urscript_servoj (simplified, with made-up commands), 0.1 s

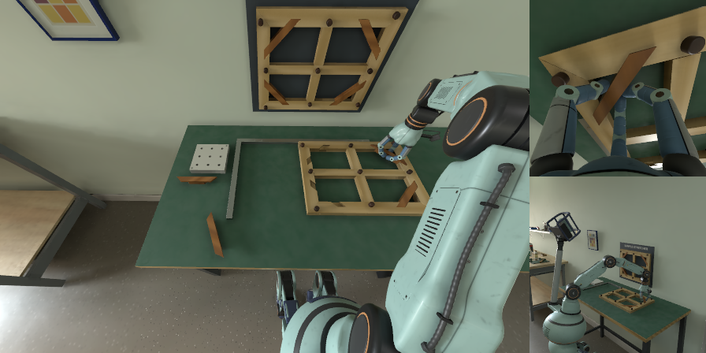R joints 27 38 70 6 64 -165, 519 -275 20, -2 1 -100, -71 70 2, 15, tips 0 -22 146, 9 9 142, -8 9 142. Torso joints 183. Base. Camera 49 211 560, 55 1 -83, 1 -100 0
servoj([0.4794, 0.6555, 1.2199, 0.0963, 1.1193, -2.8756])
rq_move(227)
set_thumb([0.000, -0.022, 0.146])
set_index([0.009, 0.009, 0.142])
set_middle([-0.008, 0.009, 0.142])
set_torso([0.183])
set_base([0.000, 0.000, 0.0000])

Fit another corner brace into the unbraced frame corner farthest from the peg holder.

servoj([0.4693, 0.6109, 1.3186, 0.0748, 0.9938, -2.8589])
rq_move(254)
set_thumb([0.000, -0.011, 0.142])
set_index([0.006, 0.003, 0.140])
set_middle([-0.006, 0.003, 0.140])
